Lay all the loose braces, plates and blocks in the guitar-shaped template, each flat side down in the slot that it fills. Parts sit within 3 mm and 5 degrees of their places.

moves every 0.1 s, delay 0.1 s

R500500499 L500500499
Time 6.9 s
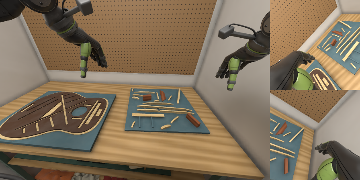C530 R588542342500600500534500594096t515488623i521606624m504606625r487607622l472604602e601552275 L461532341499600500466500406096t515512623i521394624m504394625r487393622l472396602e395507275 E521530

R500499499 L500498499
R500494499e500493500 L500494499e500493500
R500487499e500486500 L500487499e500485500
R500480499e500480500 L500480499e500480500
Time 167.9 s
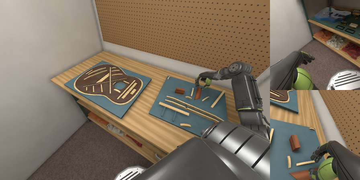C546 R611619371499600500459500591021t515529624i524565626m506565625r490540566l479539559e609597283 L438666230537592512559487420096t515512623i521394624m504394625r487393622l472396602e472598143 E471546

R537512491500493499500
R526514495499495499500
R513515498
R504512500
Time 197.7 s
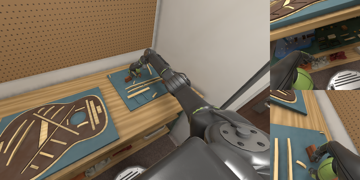C547 R499627408502599510402500521019t515530624i523564625m506564625r490540566l479540560e549582332 L439667228537592512559487420096t515512623i521394624m504394625r487393622l472396602e473599141 E471546

R499505495501500500500
R498510492
R499514491
R499515493
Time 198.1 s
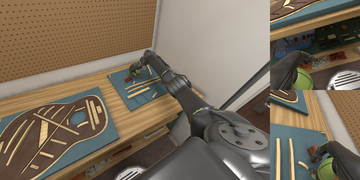C547 R498629406503599511402500521019t515529624i523564625m506564625r490540566l479540560e551585331 L439667228537592512559487420096t515512623i521394624m504394625r487393622l472396602e473599141 E471546

R499516495501500500500
R499516498
R499512500
R499509500
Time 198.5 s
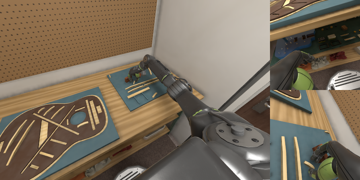C547 R498636405503599512402500521019t515529624i523564625m506564625r490540566l479540560e552589329 L439667228537592512559487420096t515512623i521394624m504394625r487393622l472396602e473599141 E471546

hold
R500502499
hold
hold
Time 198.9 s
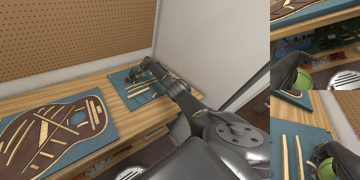C547 R498638404503599512402500521019t515529624i523564625m506564625r490540566l479540560e552590329 L439667228537592512559487420096t515512623i521394624m504394625r487393622l472396602e473599141 E471546

Rt500504500i500495500m500496500
R500500500
Rt500504500i500494500m500496500
Rt500504500i500494500m500496500
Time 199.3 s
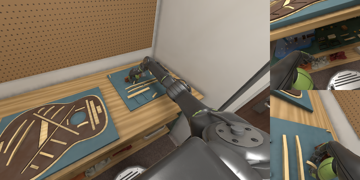C547 R498638405503599512402500521013t515532624i523560626m506561625r490540566l479540560e552590329 L439667228537592512559487420096t515512623i521394624m504394625r487393622l472396602e473599141 E471546

Rt500504500i500494500m500496500
Rt500504500i500494499m500495500
Rt500499500i500499499m500495500
Rt500504499i500498499m500499499r500500499
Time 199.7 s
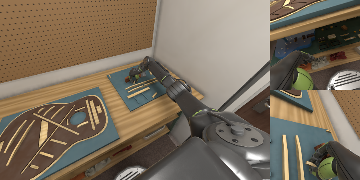C547 R498638405503599512402500521006t515535625i524554626m507557625r490540566l479540560e552590329 L439667228537592512559487420096t515512623i521394624m504394625r487393622l472396602e473599141 E471546

Rt501509497i499496499m499499498r500500497l500500498
hold
R500500500m500497499r500500497l500500497
R500497500i499495498r500500497
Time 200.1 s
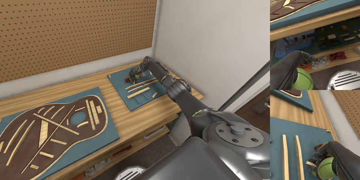C547 R498638405503599512402500521004t515536624i524554626m506557625r490540564l479540558e552590329 L439667228537592512559487420096t515512623i521394624m504394625r487393622l472396602e473599141 E471546

R500492500r500500497l501500498
R500485499r500500497l501501498
R500480499
R500475499r500501498l500500498
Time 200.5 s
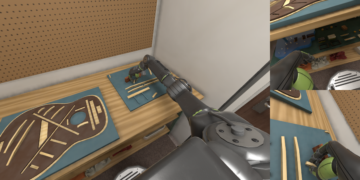C547 R498634405503599512402500521004t515536624i524554626m507556625r491540560l479540555e552589329 L439667228537592512559487420096t515512623i521394624m504394625r487393622l472396602e473599141 E471546

R500471499
R500473500l500501498
R500479500r499501499
R499486499
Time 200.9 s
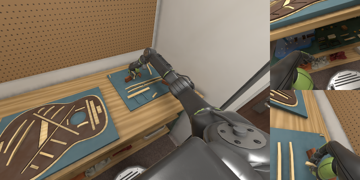C547 R498623405502599512402500521004t515536624i524554626m507556625r491541559l479540553e554585331 L439667228537592512559487420096t515512623i521394624m504394625r487393622l472396602e473599141 E471546

R499491499
hold
hold
R500501500
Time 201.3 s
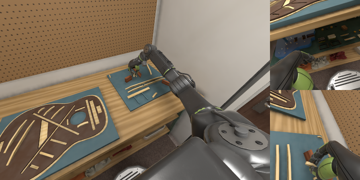C547 R498618404502599512402500521004t515536624i524554626m507556625r490542558l479541552e554584331 L439667228537592512559487420096t515512623i521394624m504394625r487393622l472396602e473599141 E471546

hold
B500501501
B501504508
B503510520
B504517535
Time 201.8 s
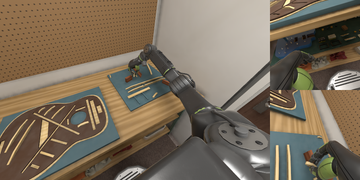C547 R497618404502599512402500520004t515536624i524554626m507556625r490542558l479541552e553583332 L438667228537592512559487420096t515512623i521394624m504394625r487393622l472396602e473599141 E471546

B505524549
B506530559
B507534566
B507536571
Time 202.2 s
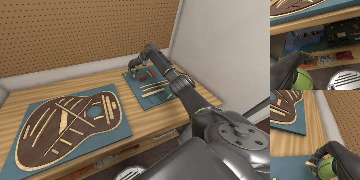C546 R492615408502599512402500519004t515536624i524554626m507556625r490542558l479541552e549581335 L436664230537592512560487421096t515512623i521394624m504394625r487393622l472396602e471596144 E471546

B507536573
B507535572
B507533566
B506529558
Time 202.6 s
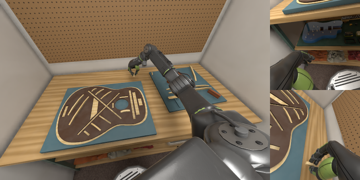C546 R485617408502599512401500517004t515536624i524554626m507556625r490542558l479541552e540582337 L433666229537592513562487422096t515512623i521394624m504394625r487393622l472396602e470598142 E471546

B505523547
B504517535
Rt502507498m499496498r500501499 B503510521
hold
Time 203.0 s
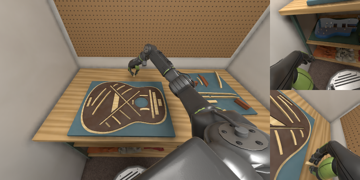C546 R496616407503599512402500521004t515536624i524554626m507556625r490542558l479541552e552581334 L437664231537592512559487420096t515512623i521394624m504394625r487393622l472396602e471596144 E471546

hold
hold
hold
hold
